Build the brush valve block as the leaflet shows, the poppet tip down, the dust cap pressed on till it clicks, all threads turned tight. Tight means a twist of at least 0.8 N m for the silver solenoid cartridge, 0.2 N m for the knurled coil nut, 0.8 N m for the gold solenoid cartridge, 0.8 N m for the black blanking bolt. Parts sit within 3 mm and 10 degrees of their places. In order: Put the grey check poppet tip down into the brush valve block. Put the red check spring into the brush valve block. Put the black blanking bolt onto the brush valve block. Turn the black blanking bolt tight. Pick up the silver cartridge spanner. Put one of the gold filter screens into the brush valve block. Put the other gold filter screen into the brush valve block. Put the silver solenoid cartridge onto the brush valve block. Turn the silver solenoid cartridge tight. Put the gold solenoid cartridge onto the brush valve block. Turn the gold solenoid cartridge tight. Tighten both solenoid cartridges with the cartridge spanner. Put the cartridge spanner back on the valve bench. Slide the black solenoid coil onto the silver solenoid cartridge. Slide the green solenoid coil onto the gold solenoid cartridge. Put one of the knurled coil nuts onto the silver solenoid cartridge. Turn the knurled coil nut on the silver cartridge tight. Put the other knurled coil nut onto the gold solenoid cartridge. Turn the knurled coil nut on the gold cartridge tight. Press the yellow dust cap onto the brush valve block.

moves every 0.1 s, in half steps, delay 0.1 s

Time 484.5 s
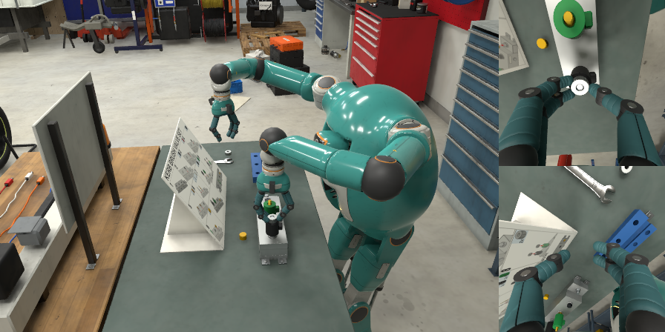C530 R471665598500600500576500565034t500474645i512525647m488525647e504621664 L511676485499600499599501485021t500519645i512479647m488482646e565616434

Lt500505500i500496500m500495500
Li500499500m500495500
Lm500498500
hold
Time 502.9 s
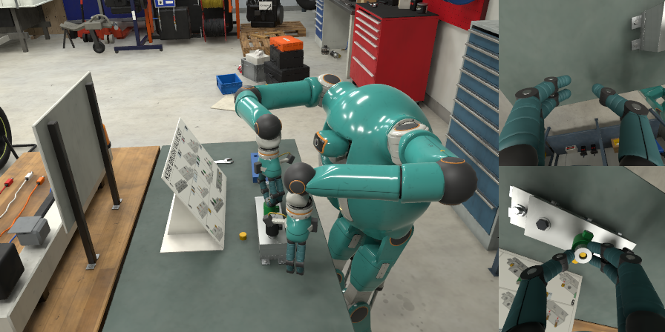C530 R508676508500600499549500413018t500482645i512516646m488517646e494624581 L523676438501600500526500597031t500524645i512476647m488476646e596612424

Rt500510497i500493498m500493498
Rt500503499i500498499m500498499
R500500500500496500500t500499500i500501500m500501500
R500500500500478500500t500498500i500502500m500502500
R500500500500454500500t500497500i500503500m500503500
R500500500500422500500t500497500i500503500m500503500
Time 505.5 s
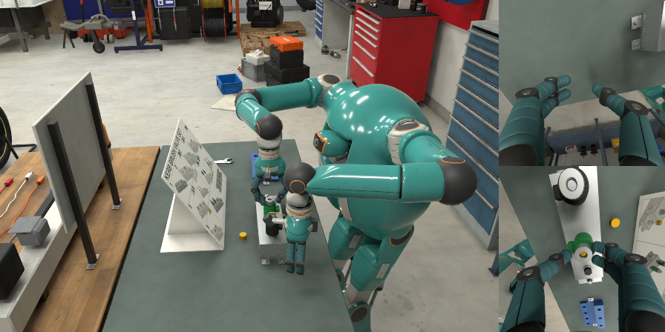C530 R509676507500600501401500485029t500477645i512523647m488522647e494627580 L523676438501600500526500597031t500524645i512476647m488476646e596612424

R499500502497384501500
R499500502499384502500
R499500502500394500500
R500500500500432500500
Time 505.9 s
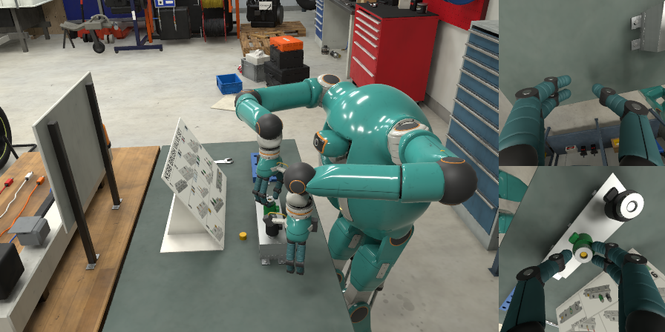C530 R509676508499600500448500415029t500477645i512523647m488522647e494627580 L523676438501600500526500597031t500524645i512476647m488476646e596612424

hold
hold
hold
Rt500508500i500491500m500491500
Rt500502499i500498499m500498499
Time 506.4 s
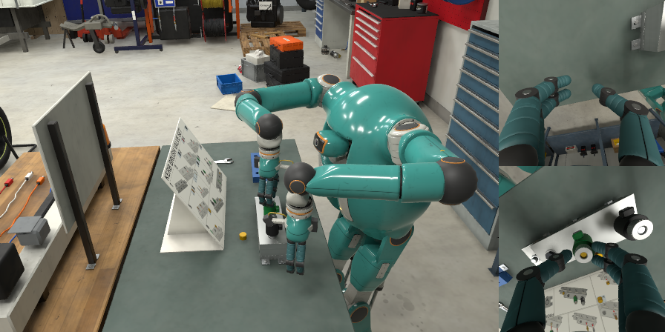C530 R509676508499600500465500406028t500477645i512522647m488522647e494627580 L523676438501600500526500597031t500524645i512476647m488476646e596612424

R500498500t500507498i500494498m500495498
Rt500509496i500493497m500493497
Rt500511496i500491497m500491497
R500498500500504500500
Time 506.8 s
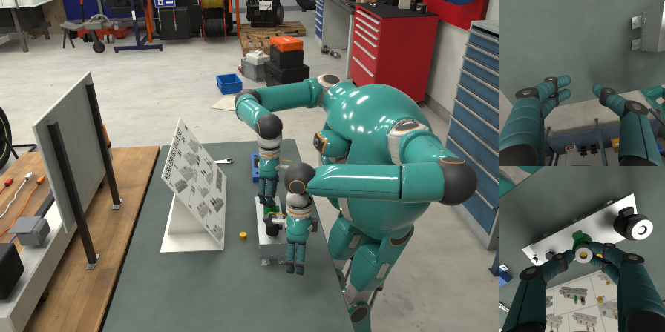C530 R509676508499600500465500406018t500483644i512518646m488518646e494627580 L523676438501600500526500597031t500524645i512476647m488476646e596612424

R500498500500522500500t500506498i500494498m500494498
R500498500500546500500
R500498500500578500500
R500500500501602498500e501504498
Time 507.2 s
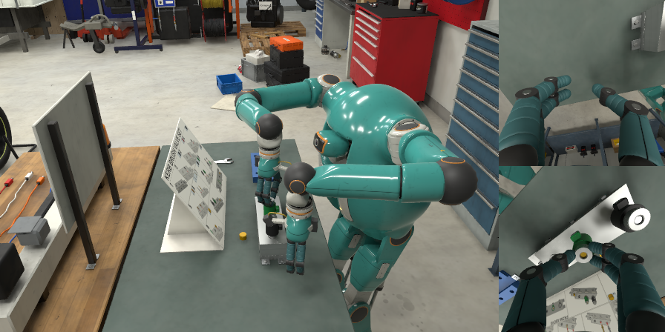C530 R509676508499600500443500418019t500483644i512518646m488518646e494627580 L523676438501600500526500597031t500524645i512476647m488476646e597612424

R501500498501614498500
R501500498502616501500
R500500500502616501500t500508497i500494498m500493498
R500498500501616498500t500509497i500493498m500492498
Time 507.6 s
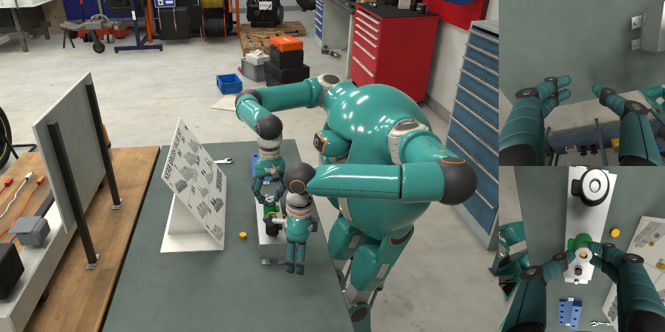C530 R509676507500600501400500499018t500483644i512518646m488518646e494627580 L523676438501600500526500597031t500524645i512476647m488476646e597612424

R500498500501616498500t500510496i500492497m500491497
R500500500502616501500
R500500500502614501500i500491497e498504499
R500498500500614500500i500492498
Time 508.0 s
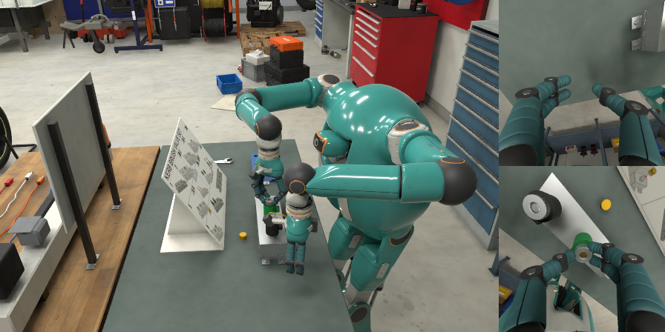C530 R509676507500600501427500568018t500483644i512517646m488518646e494626580 L523676438501600500526500597031t500524645i512476647m488476646e596612424

R500498500501616498500
R499498502501616498500
R499500502500616500500
R500500500502616501500
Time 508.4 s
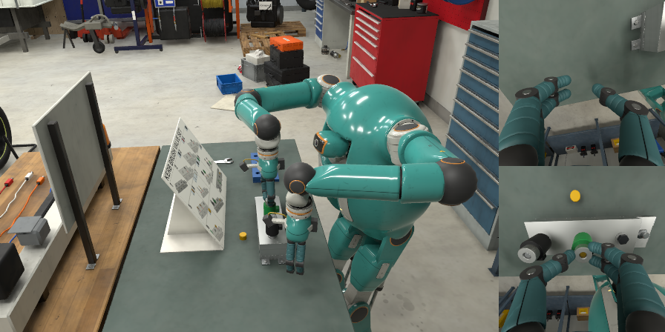C530 R508676507501600500504500600018t500482644i512517646m488517646e494626580 L523676438501600500526500597031t500524645i512476647m488476646e597613424

R500500500503616499500
R501500503501616498500
R501500503501616498500
R501500503501616498500e499502502 L500500500
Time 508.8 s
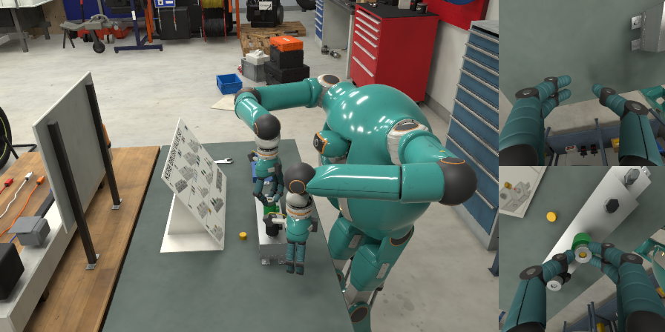C530 R508676507500600499585500552018t500482644i512516646m488517646e494625581 L523676438501600500526500597031t500524645i512476647m488476646e596613424

R501500503503616499500
R501500503502616501500
R502500501502614501500
R502500501501616498500
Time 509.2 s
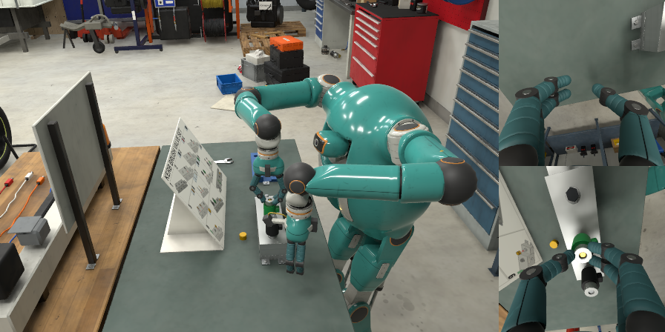C530 R508676507499600499598500479018t500482644i512516646m488517646e494625581 L523676438501600500526500597031t500524645i512476647m488476646e596613424

R502500501501616498500
R502500501500608500500e499502502
R502500501500566500500
R500500500500524500500t500509497i500494498m500493498
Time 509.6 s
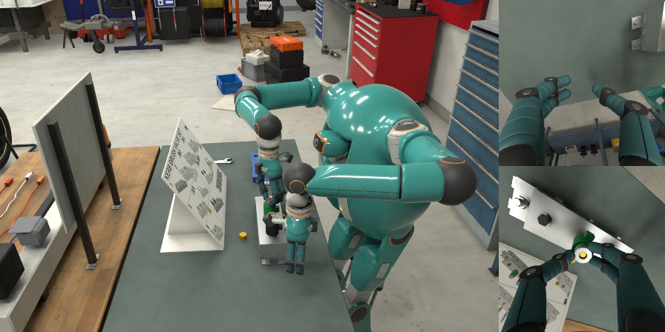C530 R508676508499600499553500415018t500482644i512517646m488517646e494624581 L523676438501600500526500597031t500524645i512476647m488476646e596613424

Rt500508498i500495499m500494499
Rt500507498i500496499m500495499
Rt500506498i500497499m500496499
R500500500t500502499i500498499m500498499
R500500500500496500500t500499500i500501500m500501500
R500500500500478500500t500498500i500502500m500502500
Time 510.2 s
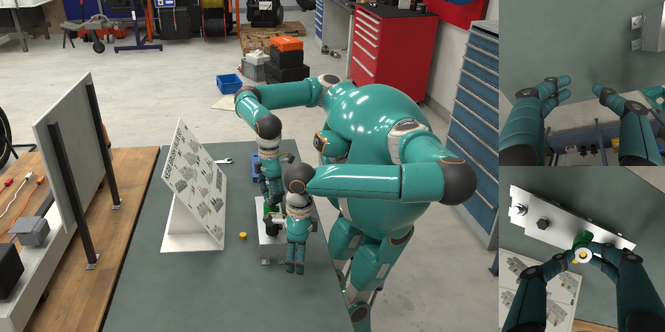C530 R508676508499600499550500413019t500482645i512517646m488518646e494624581 L523676438501600500526500597031t500524645i512476647m488476646e596613424

R500500500500454500500t500497500i500502500m500503500
R498500499500422500500t500498500i500502500
R498500499498398499500
R499500497498388499500i500502500
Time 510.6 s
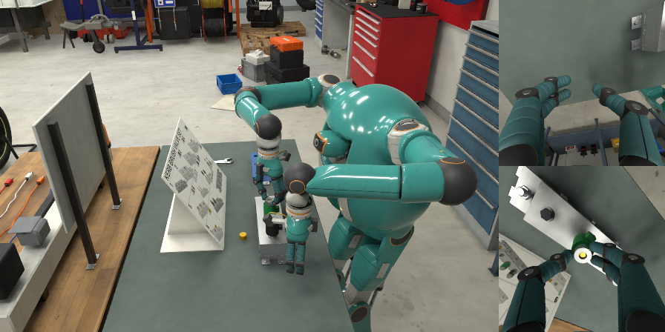C530 R508676507500600499583500444025t500479645i512520646m488521646e494625581 L523676438501600500526500597031t500524645i512476647m488476646e596613424

R499500497499386502500t500499500i500502500m500501500
R501500498499384502500t500498500
R503498499497384501500
R501500498497384501500i500501500
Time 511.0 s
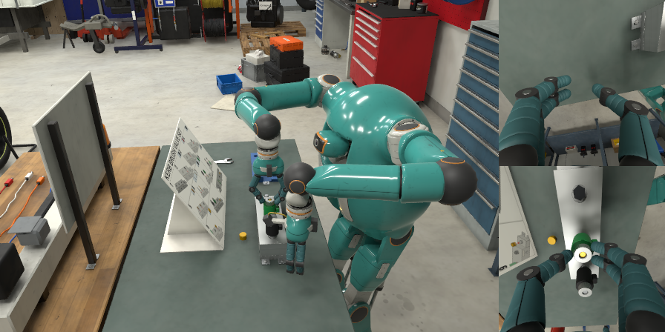C530 R508676507500600499597500525028t500477645i512522646m488522646e494626581 L523676438501600500526500597031t500524645i512476647m488476646e596613424

R501500498499384502500
R503500499500384500500
R503498499500384500500
R502500501497384501500
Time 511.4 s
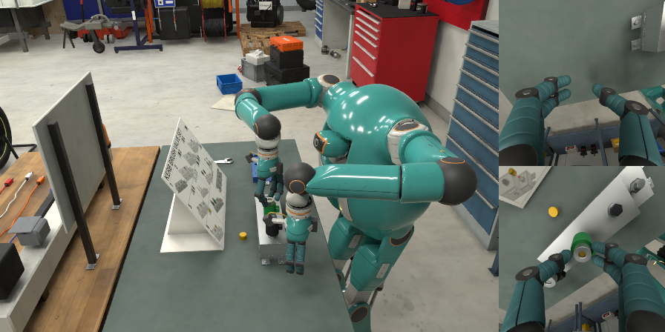C530 R509676507501600500543500591029t500477645i512522646m488522646e494626580 L523676438501600500526500597031t500524645i512476647m488476646e596613424

R502500501497384501500
R500500500499384502500
R503500499499384502500
R502500501500384500500
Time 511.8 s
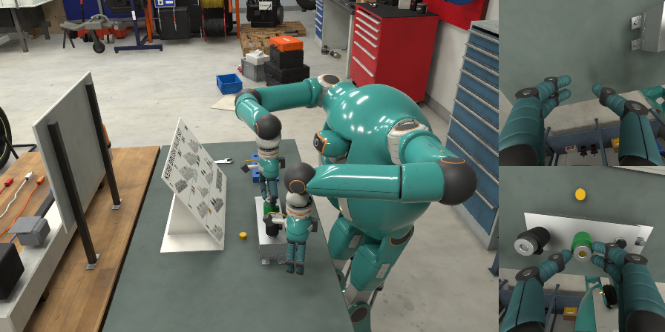C530 R509676507500600500458500591029t500477645i512522646m488522646e494626580 L523676438501600500526500597031t500524645i512476647m488476646e596613424

R501500503500386500500
R499500502498384499500
R499500502498384499500
R499500502497384501500
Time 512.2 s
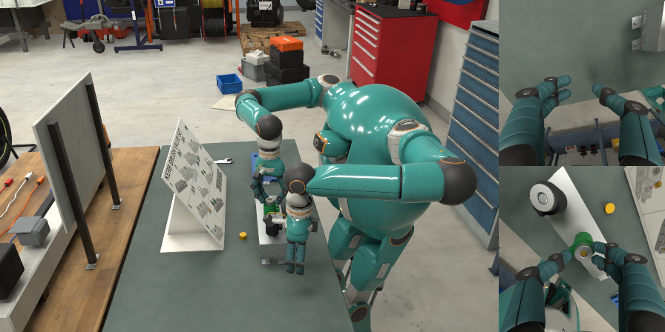C530 R509676507500600501407500537029t500477645i512522646m488522646e494627580 L523676438501600500526500597031t500524645i512476647m488476646e596613424

R501500503499386502500
R499500502500384500500
R499500502500384500500
R499500502498384499500
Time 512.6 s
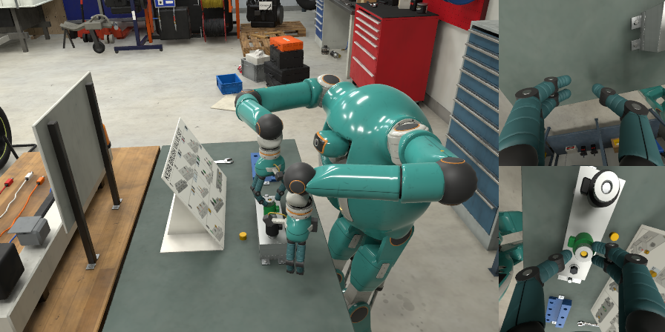C530 R509676508500600500417500444029t500477645i512522646m488522646e494627580 L523676438501600500526500597031t500524645i512476647m488476646e596613424

R500498500498392499500
R498500499500432500500
hold
R500500500500496500500
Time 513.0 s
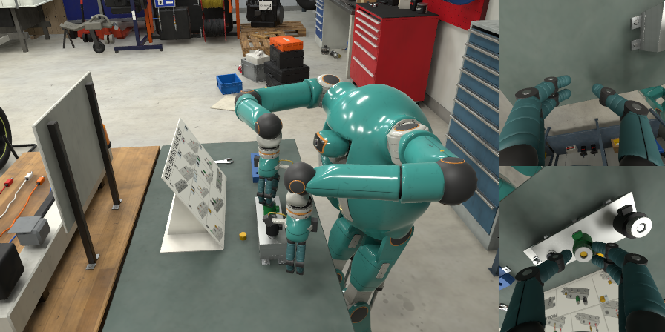C530 R509675508500600500465500406029t500477645i512522646m488522646e494627580 L523676438501600500526500597031t500524645i512476647m488476646e596613424

hold
hold
Rt500503500i500496500m500496500
Rt500510500i500490500m500490500
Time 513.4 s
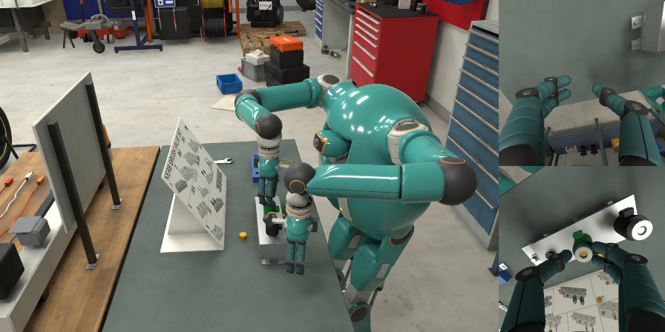C530 R509675508500600500467500406029t500477645i512522646m488522646e494627580 L523676438501600500526500597031t500524645i512476647m488476646e596613424

Rt500502500i500498500m500498500
R500502500500502500500t500505498i500496498m500496498
Rt500508496i500494497m500493497
R500500500500504500500
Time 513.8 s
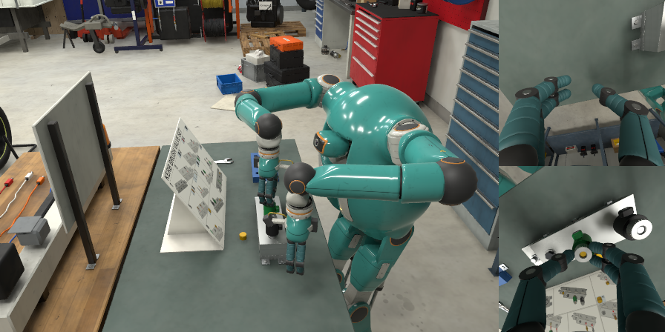C530 R509676508500600500466500406020t500481645i512518646m488518646e494627580 L523676438501600500526500597031t500524645i512476647m488476646e596613424

R500500500500522500500t500509497i500492498m500491498
R502500501500546500500
R502500501502578501500i500493498
R502500501502602501500
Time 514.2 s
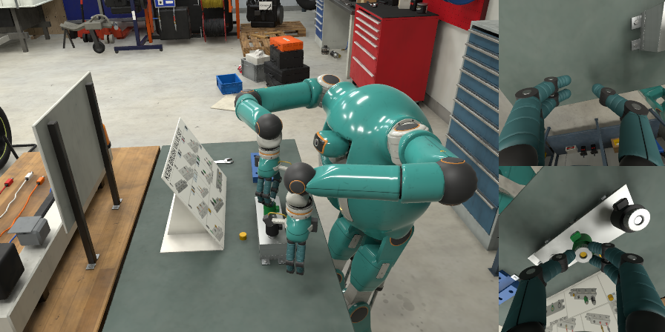C530 R509676507500600500444500417018t500482644i512517646m488518646e494627580 L523676438501600500526500597031t500524645i512476647m488476646e596613424

R500500500501614498500t500509497m500491497
R500500500501616498500t500510497i500492498e501506498
R500500500503616499500
R500500500502616501500i500492497
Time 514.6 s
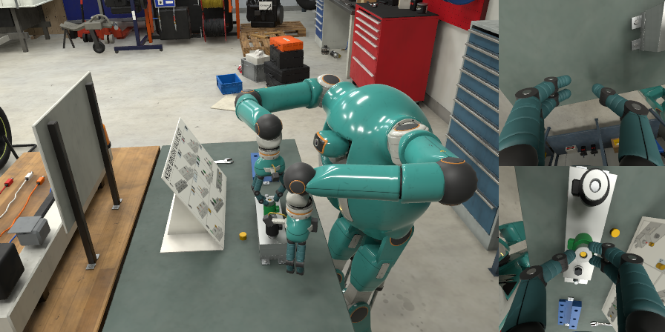C530 R509676507500600501400500498018t500482645i512517646m488518646e494627580 L523676438501600500526500597031t500524645i512476647m488476646e596613424

R500500500500616500500
R500500500500616500500
R500500500501616498500
R500500500503616499500
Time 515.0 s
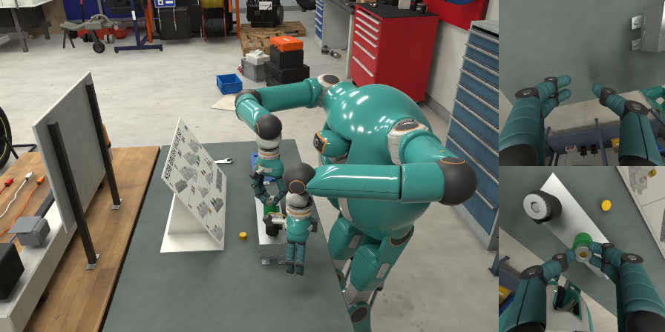C530 R509676507500600500434500575018t500482645i512517646m488517646e494626580 L523676438501600500526500597031t500524645i512476647m488476646e596613424

R500500500503616499500
R499500502500616500500
R499500502500616500500e497504503
R499500502501616498500
